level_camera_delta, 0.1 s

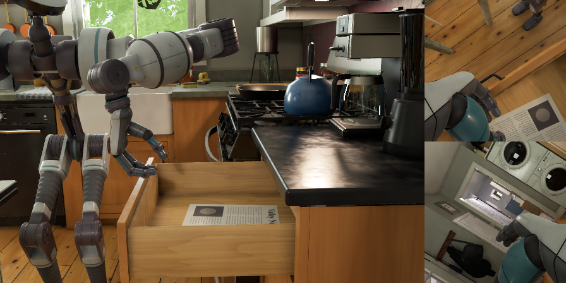R -680 54 998, 93 -6 -35, -36 -3 -93, 119, tips 21 -14 152, 30 130 154, 6 130 155. L -157 305 1127, 79 61 1, 61 -79 1, 28, tips 21 -34 153, 30 -82 155, 6 -82 155. Camera 1198, 0 22 98, 100 2 0

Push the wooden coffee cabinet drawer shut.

R500500500500500500500t500500500m500500500 L447496499501500490500t500500500m500501500
